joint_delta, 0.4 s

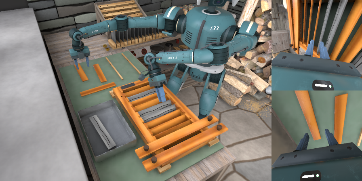R joints 88 56 -87 38 -91 90 -78, 522 -580 884, 0 0 -100, -87 48 0, 56. L joints 96 -11 -107 64 75 -104 42, 521 -9 901, 32 55 -77, -39 -66 -64, 20. Torso joints 323. Base. Camera 1149 269 1544, -62 -43 -66, -57 82 0

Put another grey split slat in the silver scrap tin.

R501501500504499500503500 L500502500502500500501500 B475448516
